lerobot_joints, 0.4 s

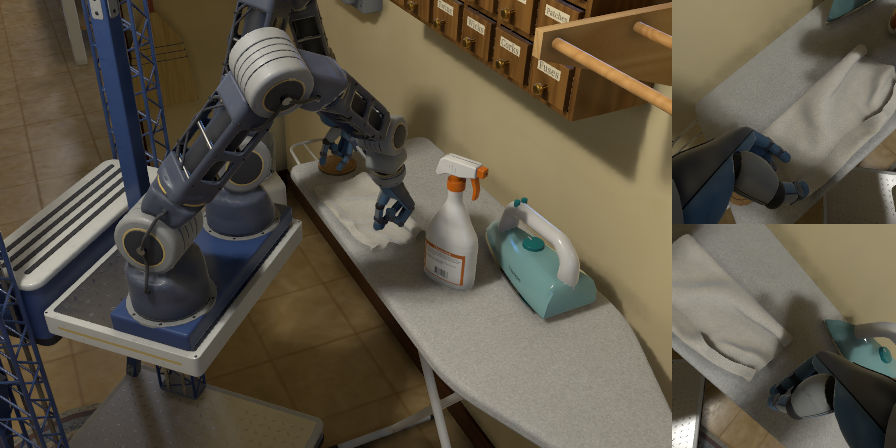R joints -5 32 49 117 140 -37 -141, 499 174 960, -36 -27 -89, 67 58 -45, 0, tips 11 33 105, 16 41 105, 5 36 61, -8 34 54. L joints 47 13 -33 141 39 35 -62, 312 377 951, -18 -52 -84, -63 -59 50, 18, tips 12 -18 105, 13 -61 105, 5 -36 62, -8 -34 55. Torso joints 538. Camera 889 -1002 1825, -31 76 -57, 93 37 -2
{"right_j1.pos": -4.9, "right_j2.pos": 31.5, "right_j3.pos": 49.0, "right_j4.pos": 116.7, "right_j5.pos": 139.7, "right_j6.pos": -36.9, "right_j7.pos": -140.9, "right_grip.pos": 0, "right_thumb_x.pos": 10.6, "right_thumb_y.pos": 33.0, "right_thumb_z.pos": 104.5, "right_index_x.pos": 15.5, "right_index_y.pos": 41.1, "right_index_z.pos": 104.9, "right_middle_x.pos": 5.0, "right_middle_y.pos": 36.2, "right_middle_z.pos": 61.3, "right_ring_x.pos": -8.4, "right_ring_y.pos": 33.8, "right_ring_z.pos": 53.9, "left_j1.pos": 47.3, "left_j2.pos": 12.9, "left_j3.pos": -32.6, "left_j4.pos": 141.3, "left_j5.pos": 39.4, "left_j6.pos": 34.8, "left_j7.pos": -61.7, "left_grip.pos": 22, "left_thumb_x.pos": 12.4, "left_thumb_y.pos": -17.8, "left_thumb_z.pos": 104.8, "left_index_x.pos": 12.7, "left_index_y.pos": -60.6, "left_index_z.pos": 105.3, "left_middle_x.pos": 5.4, "left_middle_y.pos": -36.0, "left_middle_z.pos": 62.3, "left_ring_x.pos": -8.5, "left_ring_y.pos": -34.0, "left_ring_z.pos": 55.0, "t1.pos": 538.3}

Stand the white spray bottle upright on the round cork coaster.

{"right_j1.pos": -5.0, "right_j2.pos": 31.6, "right_j3.pos": 48.9, "right_j4.pos": 116.7, "right_j5.pos": 139.6, "right_j6.pos": -36.8, "right_j7.pos": -140.9, "right_grip.pos": 0, "right_thumb_x.pos": 11.7, "right_thumb_y.pos": 36.8, "right_thumb_z.pos": 103.9, "right_index_x.pos": 15.3, "right_index_y.pos": 42.3, "right_index_z.pos": 105.0, "right_middle_x.pos": 5.1, "right_middle_y.pos": 36.3, "right_middle_z.pos": 60.7, "right_ring_x.pos": -8.4, "right_ring_y.pos": 33.8, "right_ring_z.pos": 53.8, "left_j1.pos": 47.4, "left_j2.pos": 13.0, "left_j3.pos": -32.5, "left_j4.pos": 141.3, "left_j5.pos": 39.5, "left_j6.pos": 34.7, "left_j7.pos": -61.8, "left_grip.pos": 55, "left_thumb_x.pos": 12.4, "left_thumb_y.pos": 1.1, "left_thumb_z.pos": 105.3, "left_index_x.pos": 14.7, "left_index_y.pos": -80.7, "left_index_z.pos": 106.0, "left_middle_x.pos": 3.4, "left_middle_y.pos": -52.1, "left_middle_z.pos": 93.2, "left_ring_x.pos": -9.5, "left_ring_y.pos": -41.9, "left_ring_z.pos": 83.8, "t1.pos": 538.3}
